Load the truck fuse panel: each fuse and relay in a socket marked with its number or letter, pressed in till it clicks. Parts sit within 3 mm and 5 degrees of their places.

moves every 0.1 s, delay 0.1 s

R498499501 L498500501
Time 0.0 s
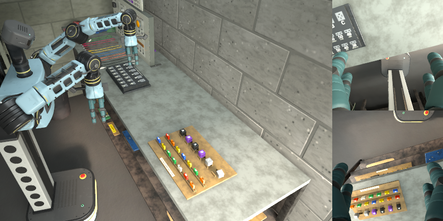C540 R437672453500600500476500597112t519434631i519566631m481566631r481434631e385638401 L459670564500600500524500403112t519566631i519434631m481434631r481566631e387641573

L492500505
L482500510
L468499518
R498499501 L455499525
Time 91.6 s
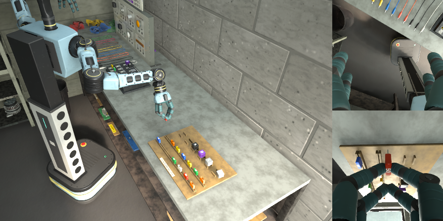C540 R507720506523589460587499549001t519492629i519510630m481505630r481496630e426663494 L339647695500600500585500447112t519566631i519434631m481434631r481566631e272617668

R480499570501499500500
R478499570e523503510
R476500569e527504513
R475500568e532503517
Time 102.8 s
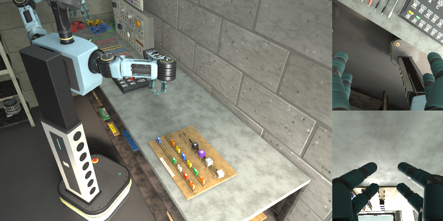C540 R501722555525590463585498553029t519477631i519523631m481522631r481478631e505657502 L370647652500600500586500450112t519566631i519434631m481434631r481566631e304617623

R540500441
R538500440
R537499438e465510443
R535499437e462511448
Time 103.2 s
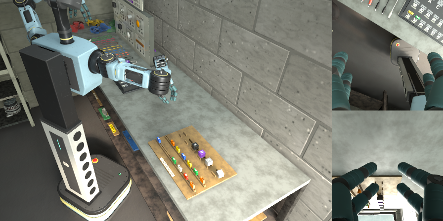C540 R515723535524590463585498552029t519477631i519523631m481522631r481478631e496660480 L370647652500600500586500450112t519566631i519434631m481434631r481566631e305617623

R534500437e460510453
R532500436499501500500e460508459
R531500435
R529500434
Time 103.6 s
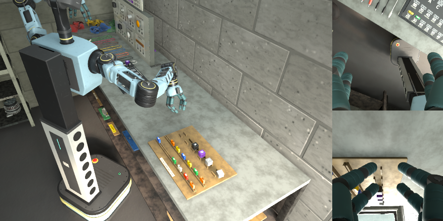C540 R526723514524590463586499552029t519477631i519523631m481522631r481478631e483663465 L370647652500600500586500450112t519566631i519434631m481434631r481566631e305617623

R528499434
R526499433e467498479
R525499432e469499482
R523499431e472501486
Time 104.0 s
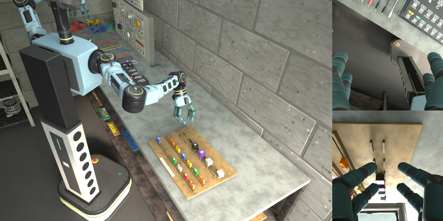C540 R535723492524590462586499551029t519477631i519523631m481522631r481478631e471662457 L370647652500600500586500450112t519566631i519434631m481434631r481566631e305617623

R521499431
R519499431499501500500
R517500430
R515499430e485498494
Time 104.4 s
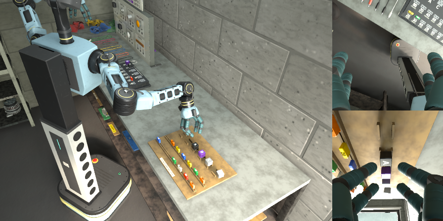C540 R542723469523590462586500551029t519477631i519523631m481522631r481478631e464662454 L370647652500600500586500450112t519566631i519434631m481434631r481566631e305617623

R514499429e489502496
R512499429
R511499429
R509500430
